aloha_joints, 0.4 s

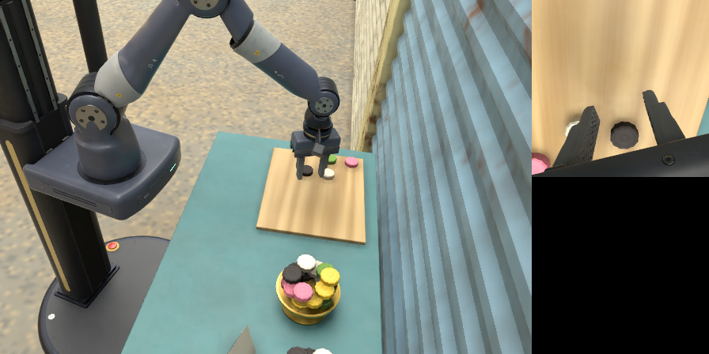R joints -22 47 80 0 53 77, 522 189 63, 0 0 -100, -82 -57 0, 47. Torso joints 490. Base. Camera 699 -669 792, -25 71 -65, 93 37 5
[-0.389, 0.828, 1.388, -0.001, 0.926, 1.351, 0.43, 0.490, 0.000, 0.000, 0.000]

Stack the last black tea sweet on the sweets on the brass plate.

[-0.503, 0.857, 1.384, 0.009, 0.901, 1.377, 0.43, 0.490, 0.000, 0.000, 0.000]
